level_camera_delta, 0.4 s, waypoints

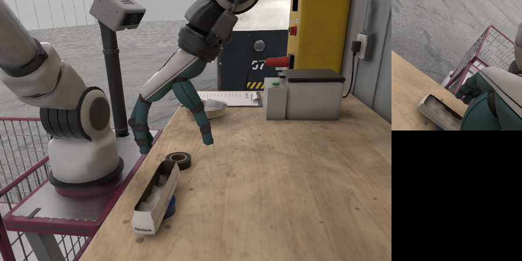R -39 185 430, 14 99 -1, -98 14 11, 85, tips 15 -4 125, 21 97 126, 4 97 125, -13 97 122. Camera 341, -1 37 93, 100 4 0

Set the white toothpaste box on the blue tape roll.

done
